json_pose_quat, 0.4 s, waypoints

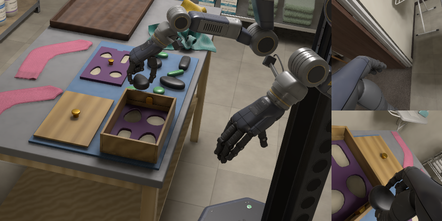R 434 -239 125, -1 0 -100, 99 -12 -1, 31, tips 16 15 124, 15 77 125, 6 45 63, -10 42 56, -22 42 51. L 397 334 284, 0 0 -100, -100 0 0, 96, tips 15 12 123, 21 -106 124, 4 -106 125, -13 -107 122, -28 -104 102. Base. Camera 961 1121 1025, -34 -75 -57, -93 36 8
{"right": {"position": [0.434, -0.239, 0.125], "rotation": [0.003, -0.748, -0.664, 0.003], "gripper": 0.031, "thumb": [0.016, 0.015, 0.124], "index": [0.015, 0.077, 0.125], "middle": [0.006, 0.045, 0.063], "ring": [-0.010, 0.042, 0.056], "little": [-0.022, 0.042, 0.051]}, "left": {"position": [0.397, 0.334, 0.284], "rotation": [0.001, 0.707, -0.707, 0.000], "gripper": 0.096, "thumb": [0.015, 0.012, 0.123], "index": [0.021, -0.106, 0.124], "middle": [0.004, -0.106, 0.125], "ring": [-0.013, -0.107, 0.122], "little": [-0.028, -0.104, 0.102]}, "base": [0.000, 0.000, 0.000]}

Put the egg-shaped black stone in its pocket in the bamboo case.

{"right": {"position": [0.465, -0.176, 0.116], "rotation": [0.002, -0.882, -0.472, -0.001], "gripper": 0.015, "thumb": [0.017, 0.033, 0.121], "index": [0.017, 0.060, 0.122], "ring": [-0.011, 0.042, 0.056], "little": [-0.021, 0.041, 0.051]}}
